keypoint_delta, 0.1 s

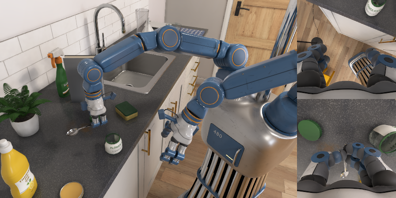R -191 583 689, 1 100 -2, 52 -2 -85, 0, tips 0 -11 108, 15 8 111, -15 8 112. L 72 509 496, -47 88 -2, -4 0 100, 81, tips 0 53 116, 15 -51 118, -15 -51 118. Camera 662, 1 57 82, 100 -2 0

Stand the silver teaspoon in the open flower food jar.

R500464505508501483504497481t500503498i500499499m500498499 L500500500500500505500500496t500500500i500500500m500500500
